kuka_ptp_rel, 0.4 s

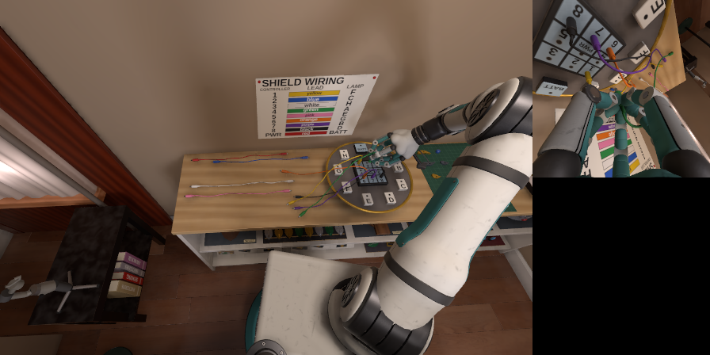R joints 26 43 90 34 70 -138, 586 -104 179, -4 60 -80, -6 80 60, 6, tips 0 -11 142, 10 -3 142, 7 8 142, -7 8 142, -10 -3 142. Torso joints 732. Base. Camera 12 197 865, 52 9 -85, 16 -99 0

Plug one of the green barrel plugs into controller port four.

PTP_REL {A1 -0.27, A2 7.64, A3 -4.57, A4 1.70, A5 -1.67, A6 -1.82}
GRIP(5.7)
